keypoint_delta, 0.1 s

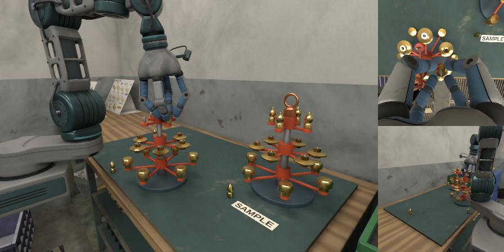R -59 108 540, 12 99 9, -7 10 -99, 27, tips 0 -23 157, 23 0 157, 0 23 157, -23 0 157. Base. Camera 339, 0 26 96, 100 1 0

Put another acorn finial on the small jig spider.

R500490499501500507500502495t500496500i503500500m500503500r496500500 B500500500
